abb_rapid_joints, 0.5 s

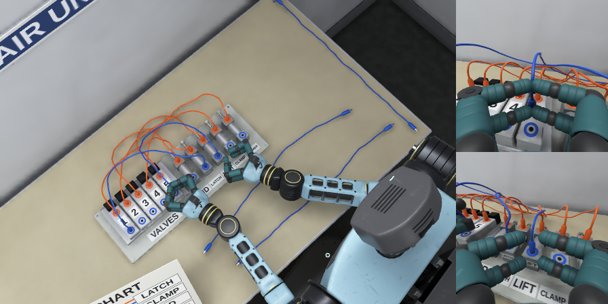R joints -5 1 -32 95 114 23 -24, 544 -23 96, 97 19 -17, 19 -98 0, 13, tips 19 -15 109, 19 15 109, -19 14 109, -19 -15 109. L joints -1 -2 -14 88 90 18 0, 608 153 111, 100 6 -5, 6 -100 2, 0, tips 19 7 109, 19 -6 109, -19 -7 107, -19 6 107. Torso joints 809. Base. Camera 130 343 1703, 24 -22 -94, -76 -64 -4
T_ROB_R: MoveAbsJ [-4.9,0.9,-31.8,94.7,114.2,22.9,-24.3], vmax, fine, tool0;
T_ROB_R: g_MoveTo 13.4;
T_ROB_R: Set_thumb [18.6,-14.8,109.1];
T_ROB_R: Set_index [18.6,14.8,109.0];
T_ROB_R: Set_middle [-18.6,14.4,108.9];
T_ROB_R: Set_ring [-18.6,-14.9,108.6];
T_ROB_L: MoveAbsJ [-0.8,-2.4,-14.5,87.8,89.9,17.8,-0.3], vmax, fine, tool0;
T_ROB_L: g_MoveTo 0.0;
T_ROB_L: Set_thumb [18.6,6.5,109.2];
T_ROB_L: Set_index [18.6,-6.4,109.1];
T_ROB_L: Set_middle [-18.6,-6.5,107.1];
T_ROB_L: Set_ring [-18.6,6.5,106.9];
Set_torso [809.2];
Set_base [0.0,0.0,0.0];

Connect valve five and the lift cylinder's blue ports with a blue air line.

T_ROB_R: MoveAbsJ [-4.9,0.9,-31.8,94.8,114.4,23.0,-24.5], vmax, fine, tool0;
T_ROB_R: g_MoveTo 13.3;
T_ROB_R: Set_thumb [18.6,-14.7,109.2];
T_ROB_R: Set_index [18.6,14.7,109.1];
T_ROB_R: Set_middle [-18.6,14.3,109.0];
T_ROB_R: Set_ring [-18.6,-15.6,109.0];
T_ROB_L: MoveAbsJ [-1.4,-2.6,-14.9,92.2,119.3,22.4,-30.1], vmax, fine, tool0;
T_ROB_L: Set_thumb [18.6,2.9,106.8];
T_ROB_L: Set_index [18.6,-1.5,105.8];
T_ROB_L: Set_middle [-18.6,-5.3,106.5];
T_ROB_L: Set_ring [-18.6,4.6,105.7];
Set_base [0.1,0.1,0.0];
